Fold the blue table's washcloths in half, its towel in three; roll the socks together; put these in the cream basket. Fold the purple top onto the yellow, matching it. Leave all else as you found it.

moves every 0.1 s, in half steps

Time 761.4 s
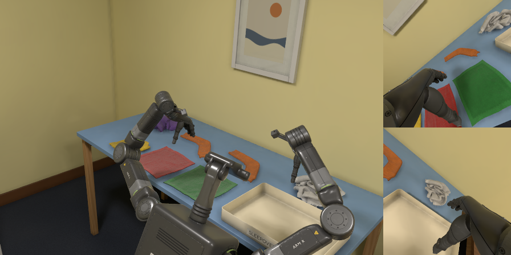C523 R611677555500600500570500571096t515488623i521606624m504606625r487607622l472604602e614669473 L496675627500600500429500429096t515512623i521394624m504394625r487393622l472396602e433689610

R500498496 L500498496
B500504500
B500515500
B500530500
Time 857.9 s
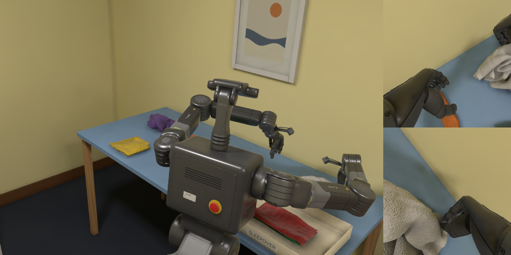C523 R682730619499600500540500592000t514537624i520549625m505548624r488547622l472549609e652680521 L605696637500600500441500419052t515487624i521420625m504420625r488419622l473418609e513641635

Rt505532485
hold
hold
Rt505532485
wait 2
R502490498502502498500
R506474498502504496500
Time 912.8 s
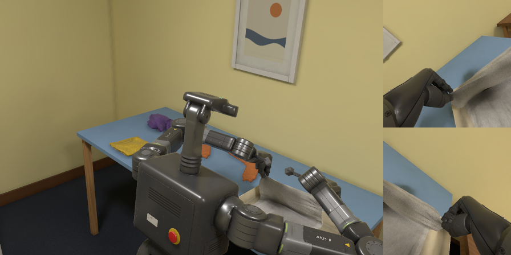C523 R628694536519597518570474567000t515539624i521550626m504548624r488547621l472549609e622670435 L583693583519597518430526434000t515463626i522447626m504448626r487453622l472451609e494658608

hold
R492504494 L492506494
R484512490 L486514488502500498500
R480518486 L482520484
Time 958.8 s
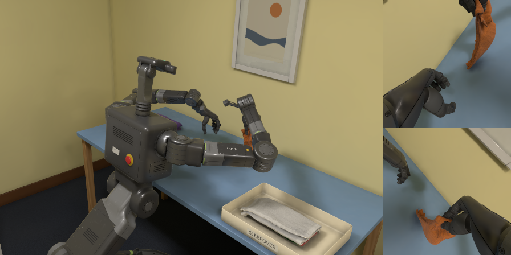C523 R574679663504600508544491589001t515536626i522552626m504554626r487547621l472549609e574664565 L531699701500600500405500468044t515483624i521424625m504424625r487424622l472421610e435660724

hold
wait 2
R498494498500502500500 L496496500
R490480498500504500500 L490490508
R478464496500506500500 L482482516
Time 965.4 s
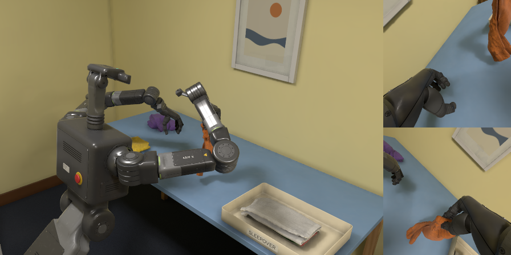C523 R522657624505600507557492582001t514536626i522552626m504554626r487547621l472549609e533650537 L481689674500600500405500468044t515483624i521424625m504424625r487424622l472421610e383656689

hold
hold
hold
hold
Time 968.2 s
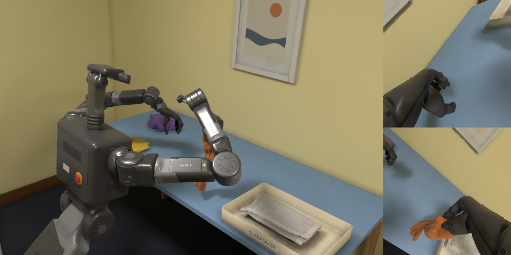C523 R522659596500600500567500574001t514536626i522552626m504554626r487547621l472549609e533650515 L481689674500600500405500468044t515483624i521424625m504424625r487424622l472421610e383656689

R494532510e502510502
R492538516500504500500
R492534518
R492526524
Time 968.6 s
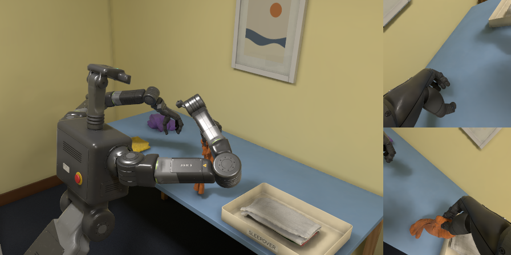C523 R521667600500600500569500572001t514536626i522552626m504554626r487547621l472549609e534652516 L481689674500600500405500468044t515483624i521424625m504424625r487424622l472421610e383656689

R492520530500502500500
R490514534
R490514538
R492514540
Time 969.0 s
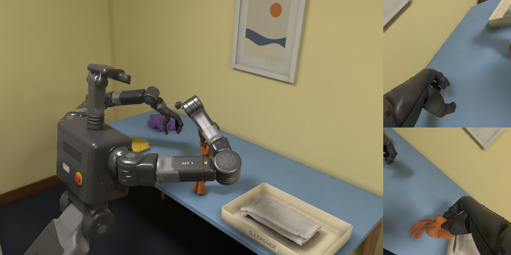C523 R520670607500600500570500572001t514536626i522552626m504554626r487547621l472549609e534653522 L481689674500600500405500468044t515483624i521424625m504424625r487424622l472421610e383656689

R494514540
R494514538
R496514536502498498500
R498518534
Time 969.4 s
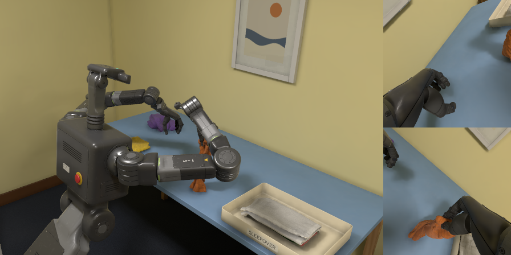C523 R519674615500600500569500572001t514536626i522552626m504554626r487547621l472549609e534654530 L481689674500600500405500468044t515483624i521424625m504424625r487424622l472421610e383656689

R500518534500498500500
R502518534500498500500
R502518534
R504520534500498500500
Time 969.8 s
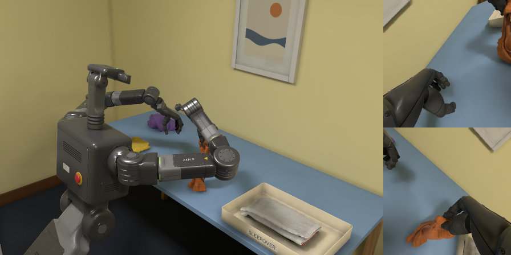C523 R520678622500600500568500573001t514536626i522552626m504554626r487547621l472549609e534656535 L481689674500600500405500468044t515483624i521424625m504424625r487424621l472421610e383656689

R506520534
R508522530500498500500
R510522528500496500500
R512522526
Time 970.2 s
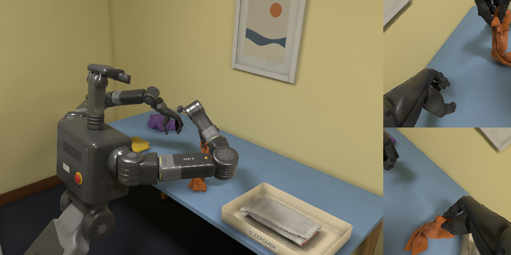C523 R522683628499600499567501575001t514536626i522552626m504554626r487547621l472549609e534658539 L481689674500600500405500468044t515483624i521424625m504424625r487424622l472421610e383656689

R512520524500496500500
R514522524500496500500
R514522524500496502500
R514524526498496502500
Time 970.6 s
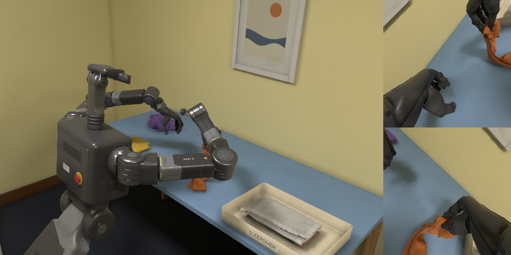C523 R524688634499600499565502576001t514536626i522552626m504554626r487547621l472549609e533660542 L481689674500600500405500468044t515483624i521424625m504424625r487424622l472421610e383656689

R516522526
R518524524498496500500
R518524524
R518526522500496502500
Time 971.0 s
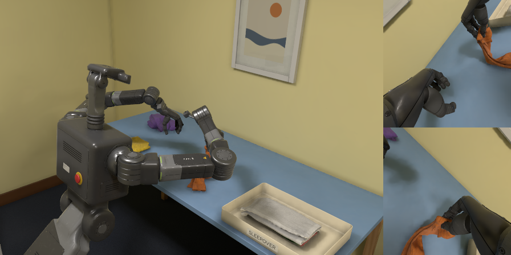C523 R528692638498600497563503578001t514536626i522552626m504554626r487547621l472549609e532662546 L481689674500600500405500468044t515483624i521424625m504424625r487424622l472421610e383656689

R518526522500496502500
R520526522498496502500
R520524520498496500500
R514516512
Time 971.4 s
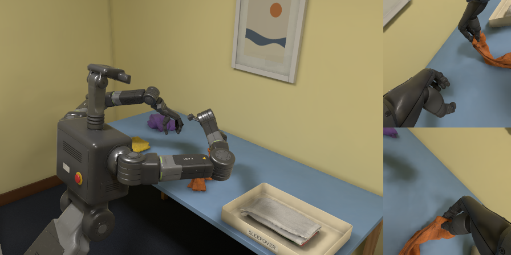C523 R532698643497600496560505580001t514536626i522552626m504554626r487547621l472549609e531664549 L481689674500600500405500468044t515483624i521424625m504424625r487424622l472421610e383656689

R504504504500498500500
hold
R498496498
hold
R496500504500498500500 L494498502
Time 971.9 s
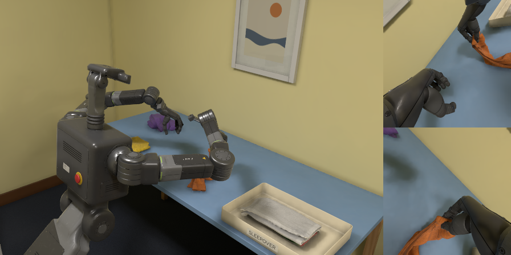C523 R532699644497600496560505580001t514536626i522552626m504554626r487547621l472549609e531665549 L481689674500600500405500468044t515483624i521424625m504424625r487424622l472421610e383656689

R488506516502492500500 L482500510500502500500
R482512524502486498500 L472500516
R480514528502482498500 L468500520500504500500
R480514530504482498500 L468500520
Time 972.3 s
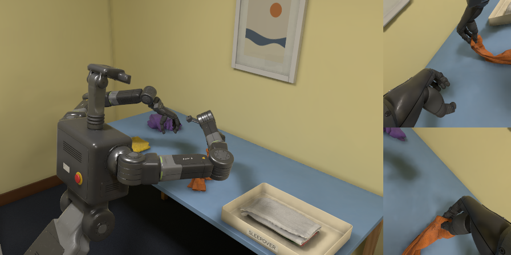C523 R530701648498600497553504585001t515536626i522552626m504554626r487547621l472549609e530666552 L476689677500600500405500470044t515483624i521424625m504424625r487424622l472421610e378657689

R480516530504484500500 L470502520500504500500
R482516528504484500500 L470504518
R482516528504484498500 L472504518500504500500
R480516528504482498500 L472504518
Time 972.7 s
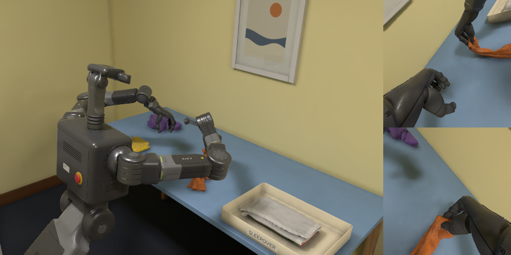C523 R526704655499600499543502590001t515537626i522552626m504554626r487547621l472549609e529668555 L470690681500600499404500472044t515483624i521424625m504424625r487424622l472421610e371658689

R480516526504482498500 L476504520502504500500
R480516526504484498500 L476504520502504498500
R482516526504486498500 L476506520502504496500
R482516526504484500500 L476506520502502492500
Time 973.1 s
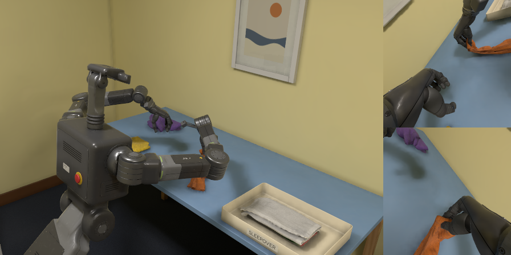C523 R522708660500600501533499595001t515537626i522552626m504554626r487547621l472549609e527670559 L466692686501600500403501475044t515483624i521424625m504424625r487424622l472421610e365659688

R482516526504484500500 L478506520502502492500
R482518526504486500500 L478508520502504492500
R480518526504486498500 L478508518502504492500
R482520526506484498500 L478510520502504492500
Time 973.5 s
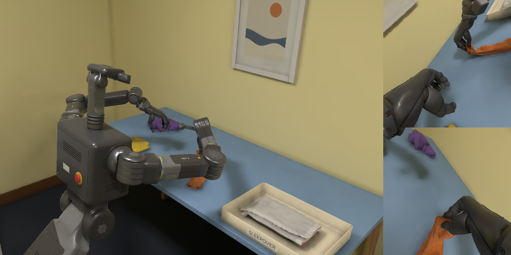C523 R519712666500600503522497597001t515537626i522552626m504554626r487547621l472549609e525673563 L461694690507600502403507477044t515483624i521424625m504424625r487424622l472421610e357661687

R482518526506484500500 L478510518502504492500
R482518524506486500500 L480512518502502492500
R482518524504486500500 L480512516502502492500
R482520524504486498500 L480512518502504492500
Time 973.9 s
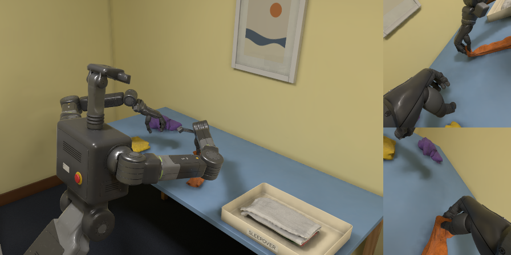C523 R515716672500600507512493599001t515537626i522552626m504554626r487547621l472549609e522675567 L457696695512599503403513479044t515483624i521424625m504424625r487424622l472421610e350663685

R482520524506484498500 L480512518502504492500
R484514520504488500500 L484510514502502492500
R492506510502494500500 L490506506
R498500502502498500500
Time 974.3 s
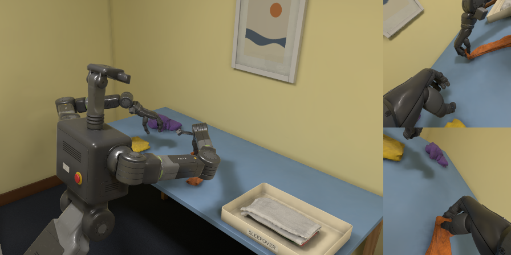C523 R512720677500600509504491600001t515537626i522553626m504554626r487547621l472549609e520677570 L454699698517598503403518481044t515483624i521424625m504424625r487424622l472421610e345664683

hold
R502498496
hold
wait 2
R500496496
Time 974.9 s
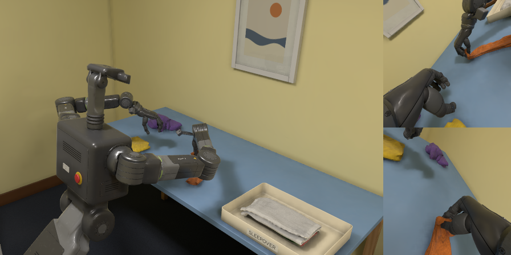C523 R512720676500600509504491599001t515537626i522553626m504554626r487547621l472549609e520678570 L454699698517598503403518481044t515483624i521424625m504424625r487424622l472421610e345664683

hold
hold
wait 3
R500494490508500500500
R500492484518500498500
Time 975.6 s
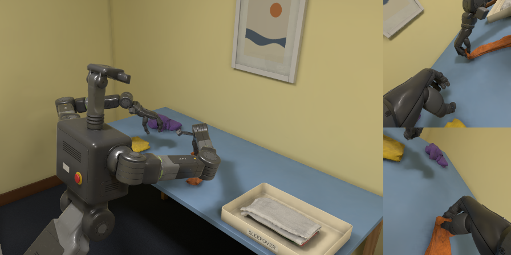C523 R512719676500599511504489599001t515537626i522553626m504554626r487547621l472549609e520678568 L454699698517598503403518481044t515483624i521424625m504424625r487424622l472421610e345664683

R498492480524502498500 L500496496
R498492480526502498500
R496496478526502500500
R498498478526502500500
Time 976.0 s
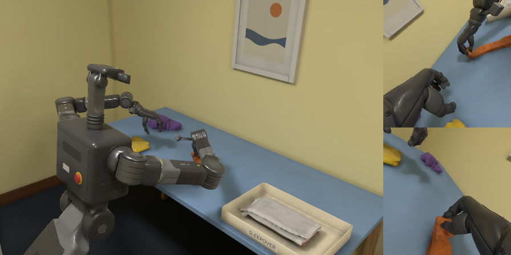C523 R512718673502596528505472596001t515538626i522553626m504554627r487547621l472549609e524683559 L454699698517598503403518481044t515483624i521424625m504424625r487424621l472421610e345664683

R498500480526502500500
R498498480524502498500
R496500478524502498500
R498502478526502498500
